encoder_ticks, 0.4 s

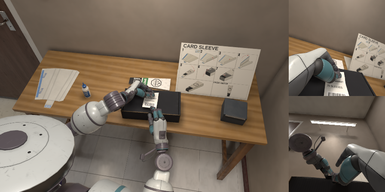R joints 17 13 -3 125 109 -16 -69, 626 -109 118, 74 63 -24, 40 -13 91, 14, tips 21 34 153, 23 82 154, 9 54 93. L joints 56 19 -37 117 6 -68 94, 752 -56 97, 37 -70 -61, -89 -46 -1, 0, tips 26 -51 153, 26 -64 155, 9 -56 80. Torso joints 401. Base. Camera 73 -336 1082, 53 25 -81, 39 -92 -3
2239,2198,2017,3465,3294,1865,1266,14,21,34,153,23,82,154,9,54,93,2683,2267,1623,3380,2118,1270,3116,0,26,-51,153,26,-64,155,9,-56,80,401,0,0,2048

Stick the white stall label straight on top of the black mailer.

2234,2182,2068,3434,3348,1805,1224,14,21,34,153,23,82,154,9,55,93,2671,2265,1616,3393,2107,1255,3118,1,25,-76,142,30,-39,143,9,-56,80,401,0,0,2048
